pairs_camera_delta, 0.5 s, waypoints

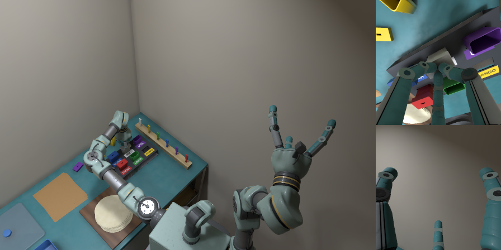R 285 2 746, 33 -81 48, 84 49 24, 142, tips 0 -82 147, 71 41 147, -71 41 147. L -376 117 1716, -7 64 77, 66 -55 52, 7, tips 0 9 147, 10 -7 147, -12 -7 147. Base. Camera 1533, 7 -64 -76

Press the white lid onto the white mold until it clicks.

R: position x=+0 y=+0 z=+0 rotation rx=-0.1 ry=+0.0 rz=+0.0 index index_x=+0 index_y=+0 index_z=+0 middle middle_x=+0 middle_y=+0 middle_z=+0 | L: position x=-2 y=+13 z=+14 rotation rx=-0.4 ry=+0.0 rz=+0.0 grip=-7 thumb thumb_x=+0 thumb_y=-5 thumb_z=+0 index index_x=-5 index_y=+4 index_z=+0 middle middle_x=-1 middle_y=-1 middle_z=+0 | base forward=+0 left=+0 turn_left=+0.0
